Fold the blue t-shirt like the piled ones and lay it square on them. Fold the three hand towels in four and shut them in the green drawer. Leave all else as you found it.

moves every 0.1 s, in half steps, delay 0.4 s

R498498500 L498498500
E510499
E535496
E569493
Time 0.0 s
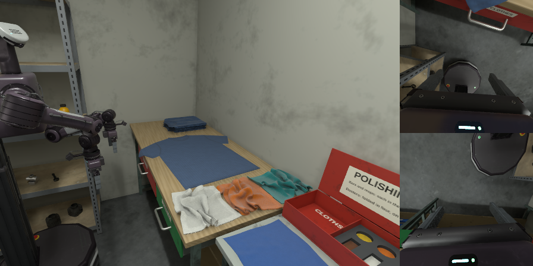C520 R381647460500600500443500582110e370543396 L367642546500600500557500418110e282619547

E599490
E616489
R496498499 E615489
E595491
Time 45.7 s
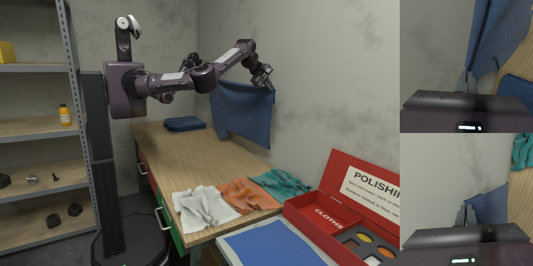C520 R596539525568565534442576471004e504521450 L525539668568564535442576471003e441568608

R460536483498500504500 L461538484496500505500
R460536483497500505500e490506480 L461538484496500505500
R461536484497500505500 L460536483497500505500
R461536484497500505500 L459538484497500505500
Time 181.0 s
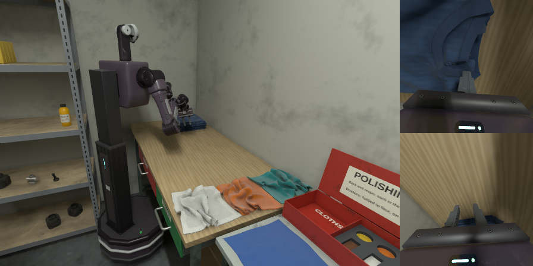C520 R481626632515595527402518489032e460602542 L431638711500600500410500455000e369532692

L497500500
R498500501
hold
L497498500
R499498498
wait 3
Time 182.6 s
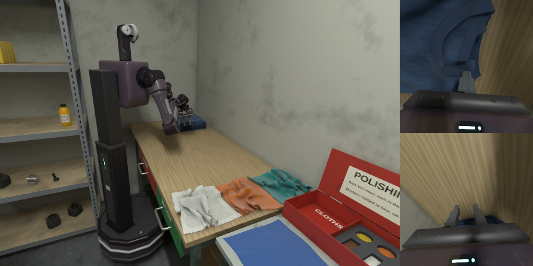C520 R481626633515595527402519489032e460602543 L432638711500600500410500456000e369532692

hold
L499502498
hold
L496502498
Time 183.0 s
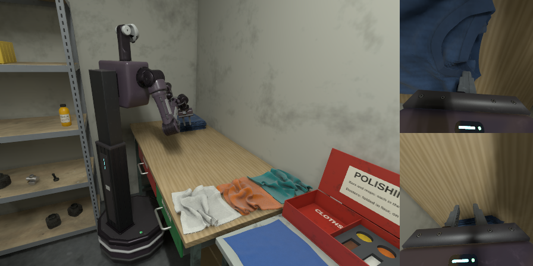C520 R481626633515595527402519489032e460602543 L431639711500600500410500456000e369533692

hold
L496502498
L493502500
L488502501
L486502501
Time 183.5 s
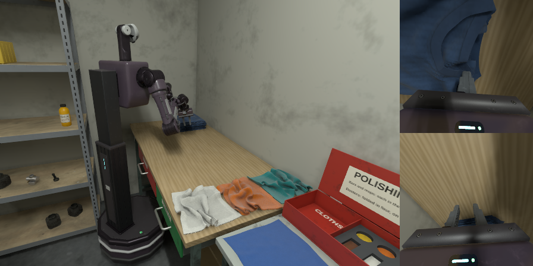C520 R481626633515595527402519489032e460602543 L431639711500600500410500456000e369533692

L486502501
L486502501
L486502501
L483502500
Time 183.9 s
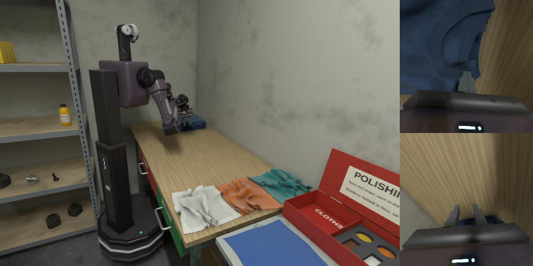C520 R481626632515595527402519489032e460602543 L431640711500600500410500456000e368533692

L483502500
L486502501
L487502502
L486502501
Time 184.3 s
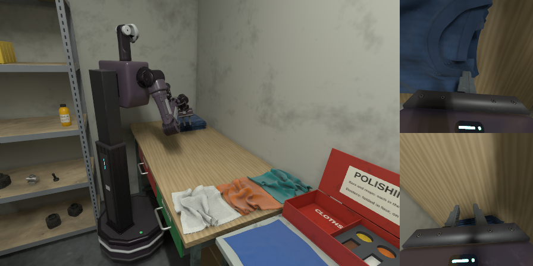C520 R481626633515595527402519489032e460602543 L429640712500600500410500456000e366533693

L486502501
L487500502
L488500501
L488500501
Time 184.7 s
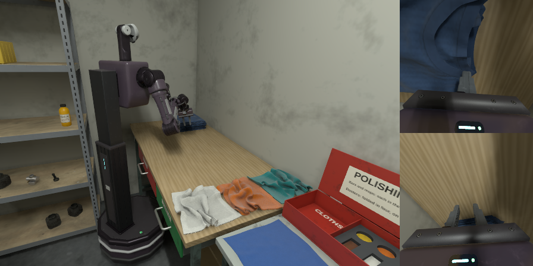C520 R481626633515595527402519489032e460602543 L426640712500600500410500456000e364533693

L492500499
hold
hold
L499494498
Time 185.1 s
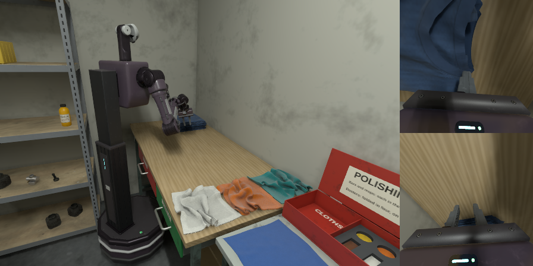C520 R481626633515595527402519489032e460602543 L424640713500600500410500455000e362532694

L499488498
L499480498
L499474498
L502470496
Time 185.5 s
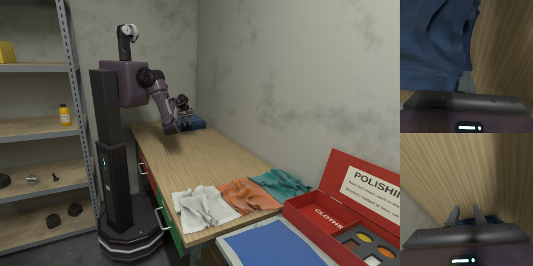C520 R481626633515595527402519489032e460602543 L423641713500600500410500455000e361532694

L502470493
L505476489
L508484484
L516490468
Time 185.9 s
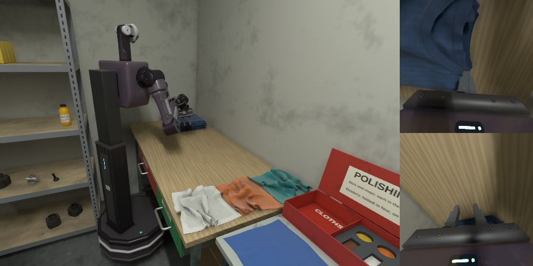C520 R481626633515595527402519489032e460602543 L423636713500600500410500455000e361530694

L526492451
L534494435
L540494429
L540494429
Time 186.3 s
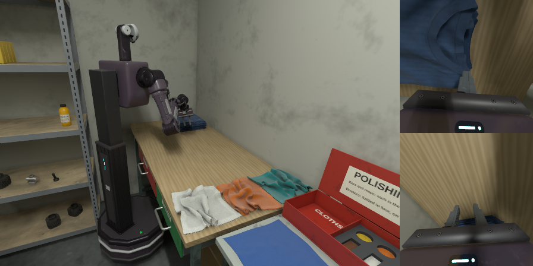C520 R481626633515595527402519489032e460602543 L426632709500600500410500456000e361528694

L538496433e543500484
L530498446
L522498462
L513504471
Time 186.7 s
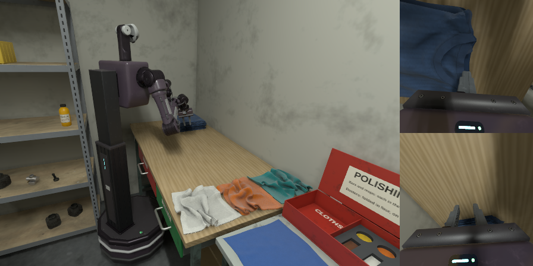C520 R481626633515595527402519489032e460602543 L433631696500600500410500456000e365528693

L511510477
L510514480
L508516484
L505518489
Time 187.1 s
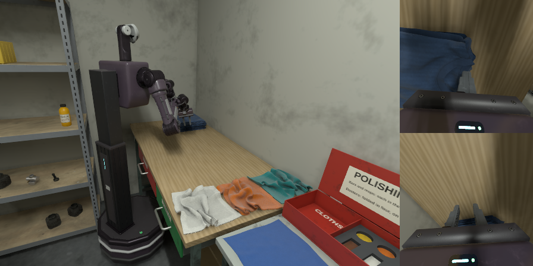C520 R481626632515595527402519489032e460603543 L440631686500600500410500456000e373529690

L501518492
L499512496
L497506500
L497502500
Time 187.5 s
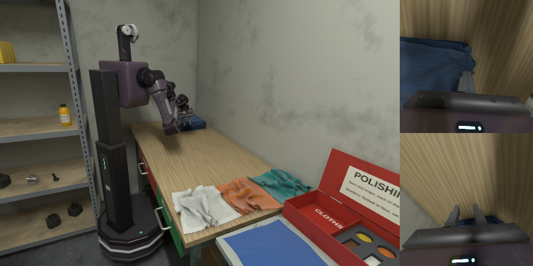C520 R481626633515595527402519489032e460603543 L442634682500600500410500455000e376531689

hold
hold
hold
L497500500
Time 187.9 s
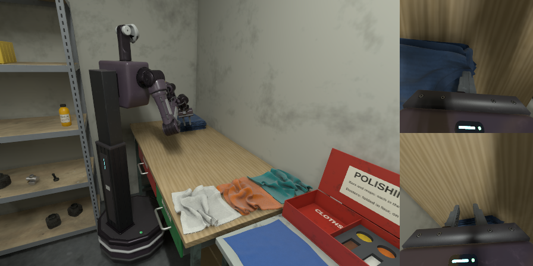C520 R481626633515595527402519489032e460603543 L442637682500600500410500456000e377533688

L497502500
L497504500
L499504498
L499502498
L499502498
hold
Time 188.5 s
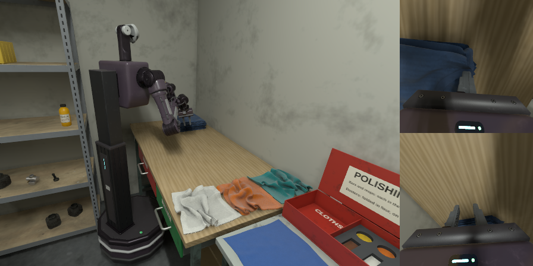C520 R481626632515595527402519489032e460603543 L442637682500600500410500455000e377533688

L497502500
L497502500
L496502498
L498502497
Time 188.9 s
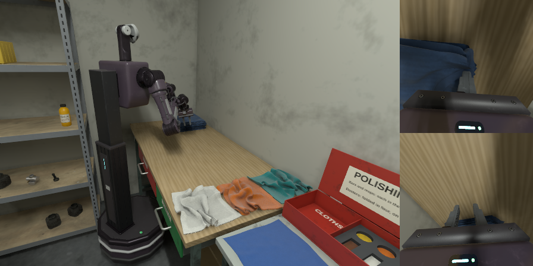C520 R481626633515595527402519489032e460603543 L443638682500600500410500455000e377534688

L499502498
L497502500
L496502498
L495504496
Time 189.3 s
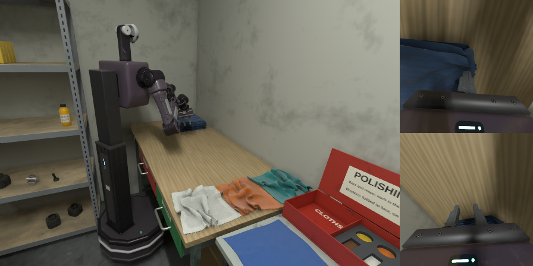C520 R481626633515595527402519489032e460603543 L442639682500600500410500456000e377534688

L494504492
L493504490
L491502491
L491500491
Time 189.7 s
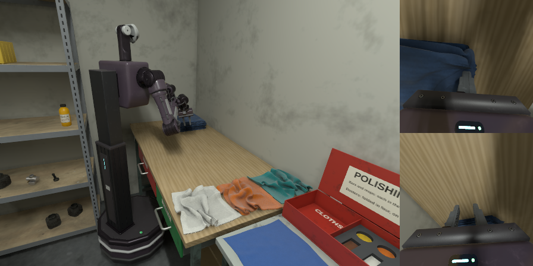C520 R481626633515595527402519489032e460603543 L442639681500600500410500456000e377535688

L493500490
L493502490
L491502491
L491502491
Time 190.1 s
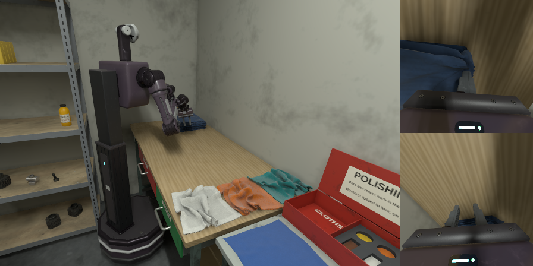C520 R481626632515595527402519489032e460603543 L441640680500600500410500456000e377535688

L493502490
L493502490
L493500490
hold
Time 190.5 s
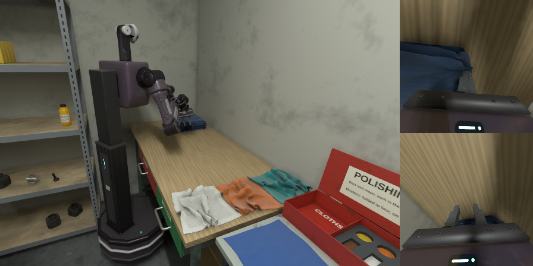C520 R481626632515595527402519489032e460603543 L440641678500600500410500455000e376535688

hold
hold
hold
hold
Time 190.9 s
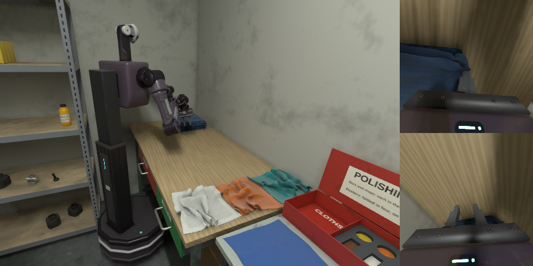C520 R481626633515595527402519489032e460603543 L439641676500600500410500456000e376536689

L497492500
L496486498
L498476497
L499468498
L497466500
L497466500498500501510
L496468498498500501508
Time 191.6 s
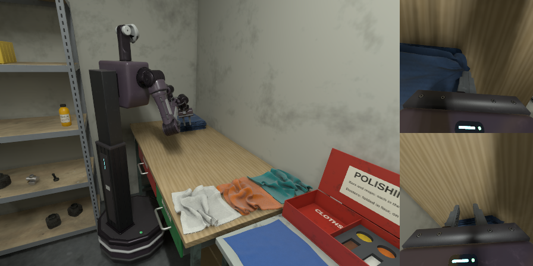C520 R481626633515595527402519489032e460603543 L439639676500600500410500456000e375535689

L492472496500500500514
L486474495
L479476495500498500512
L472476493
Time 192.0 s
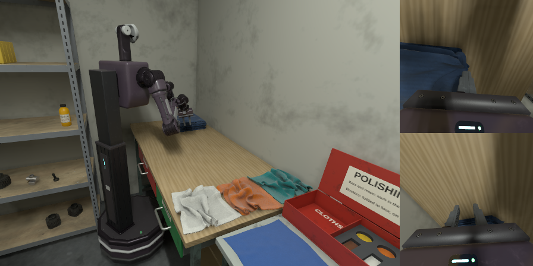C520 R481626632515595527402519489032e460603543 L439632676500600499410499455000e374531690

L467478492500500500523
L463482490
L463486490500500500503
L471490491
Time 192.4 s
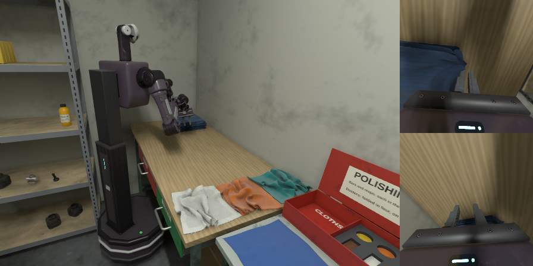C520 R481626632515595527402519489032e460603543 L436627675500600500411499455014e371528691

L481492494
L489496498
hold
hold
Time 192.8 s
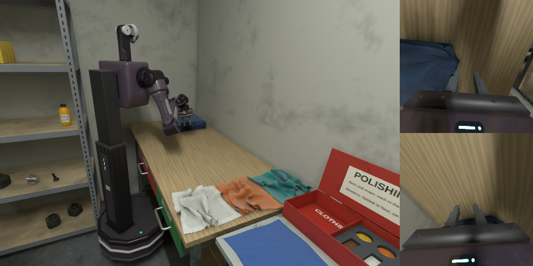C520 R481626633515595527402519489032e460603543 L429623673500600500411500455033e364526693

hold
B499498499
B497493496
L499498496 B494486491
B491478486
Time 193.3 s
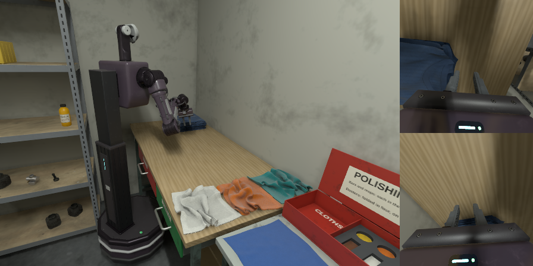C520 R481626633515595527402519489032e460603543 L427623673500600500411500455033e362526694

B488470482
R504498492501500502500 B486464478
B483458474
R499500498 B480453471
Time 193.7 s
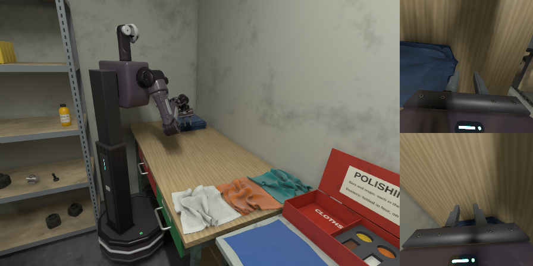C520 R482626629516595526402519490032e461603539 L429623670500600499410500456033e365526691

B478449468
B476445465
B475441463
B474438462
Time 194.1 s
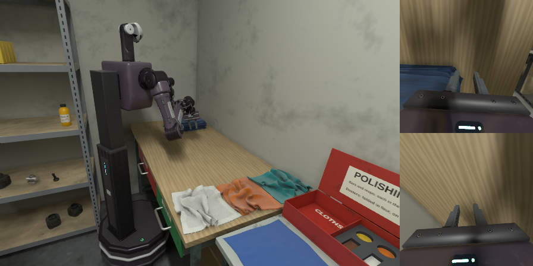C520 R495626608517595526402518497032e467603520 L445623652500600500407500462033e382526678

B473438461
B472437460
B473437460
B474438462
